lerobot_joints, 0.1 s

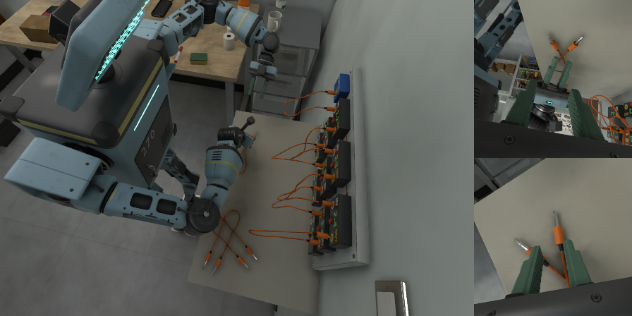R joints 74 2 -93 93 46 -53 32, 375 196 47, 24 58 -78, 92 -38 0, 28. L joints 99 78 -103 97 139 -74 87, 374 344 163, -13 -74 -66, 99 -17 0, 41. Torso joints 511. Base. Camera 449 -366 896, -10 46 -88, 98 22 0
{"right_j1.pos": 74.2, "right_j2.pos": 1.8, "right_j3.pos": -93.0, "right_j4.pos": 93.4, "right_j5.pos": 45.6, "right_j6.pos": -53.3, "right_j7.pos": 32.0, "right_grip.pos": 25, "left_j1.pos": 99.5, "left_j2.pos": 77.9, "left_j3.pos": -103.2, "left_j4.pos": 97.4, "left_j5.pos": 139.0, "left_j6.pos": -74.3, "left_j7.pos": 86.6, "left_grip.pos": 37, "t1.pos": 511.4, "forward.pos": 0.0, "left.pos": 0.0, "turn_left.pos": 0.0}

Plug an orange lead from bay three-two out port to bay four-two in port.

{"right_j1.pos": 74.0, "right_j2.pos": 1.8, "right_j3.pos": -93.0, "right_j4.pos": 92.8, "right_j5.pos": 45.5, "right_j6.pos": -53.0, "right_j7.pos": 31.9, "right_grip.pos": 25, "left_j1.pos": 99.5, "left_j2.pos": 77.8, "left_j3.pos": -103.2, "left_j4.pos": 97.4, "left_j5.pos": 138.9, "left_j6.pos": -74.3, "left_j7.pos": 86.7, "left_grip.pos": 37, "t1.pos": 511.4, "forward.pos": 0.0, "left.pos": 0.0, "turn_left.pos": 0.0}
